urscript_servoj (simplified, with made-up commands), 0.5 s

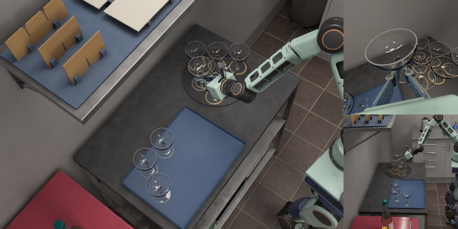R joints 21 40 52 120 53 -48 123, 644 149 211, 81 -2 -58, -2 -100 1, 8. Torso joints 433. Camera -47 771 1623, 41 -26 -88, -67 -73 -9
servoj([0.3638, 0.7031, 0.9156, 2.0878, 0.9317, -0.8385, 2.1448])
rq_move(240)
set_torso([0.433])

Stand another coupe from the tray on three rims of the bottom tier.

servoj([0.4322, 0.7777, 0.8202, 1.8833, 0.9486, -0.7247, 2.0339])
rq_move(245)
